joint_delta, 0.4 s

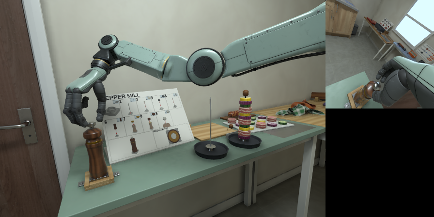R joints -1 68 45 36 -100 -65, 810 134 212, 0 0 -100, 23 97 0, 36, tips 19 29 149, 31 84 150, 8 84 150, -14 48 80. Torso joints 589. Base. Camera 404 488 325, 40 -90 -19, -92 -39 -6

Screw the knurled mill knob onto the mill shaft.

R500493497499509494501t500500500i500499500m500500500r500500500
